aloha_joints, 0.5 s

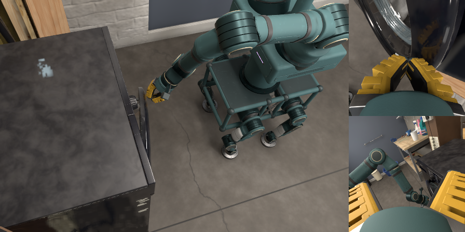R joints 20 11 -1 112 69 81 66, 493 -201 1140, 28 96 -7, 92 -29 -25, 87. L joints 0 69 6 108 35 -37 9, 577 58 646, 55 -3 -83, 63 -63 44, 0. Torso joints 23. Camera 794 691 1714, -22 -43 -87, -95 31 8
[-0.002, 1.205, 0.096, 1.878, 0.612, -0.646, 0.154, 0.00, 0.355, 0.187, -0.024, 1.963, 1.198, 1.407, 1.158, 1.00, 0.023]

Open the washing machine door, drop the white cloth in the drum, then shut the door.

[-0.096, 1.292, 0.056, 1.718, 0.736, -0.683, 0.102, 0.00, 0.355, 0.187, -0.024, 1.964, 1.198, 1.408, 1.158, 1.00, 0.023]
